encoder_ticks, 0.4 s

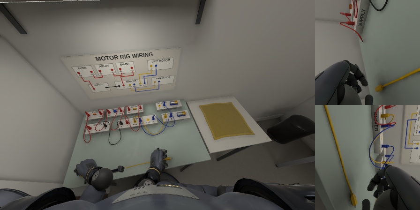R joints 1 11 -82 113 -54 -111 31, 260 -51 40, 22 -67 -71, 95 31 0, 9, tips 17 30 107, 17 64 108, 6 43 74, -10 40 66, -21 39 60. L joints -41 17 -14 132 -52 -91 35, 197 366 40, -33 62 -71, -88 -48 -1, 9, tips 17 -29 107, 18 -64 108, 6 -43 74, -10 -40 66, -22 -39 59. Torso joints 751. Base. Camera 125 -2 677, 62 -2 -78, -4 -100 0
2065,2174,1116,3332,1430,783,2402,9,17,30,107,17,64,108,6,43,74,-10,40,66,-21,39,60,1582,2245,1886,3546,1453,1008,2450,9,17,-29,107,18,-64,108,6,-43,74,-10,-40,66,-22,-39,59,751,0,0,2048

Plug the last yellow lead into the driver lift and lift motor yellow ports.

2052,2171,1126,3318,1420,797,2401,9,17,30,107,17,64,108,6,43,74,-10,40,66,-21,39,59,1586,2244,1880,3529,1448,1012,2454,10,17,-29,107,17,-64,108,6,-43,74,-10,-40,66,-21,-39,59,752,0,0,2048
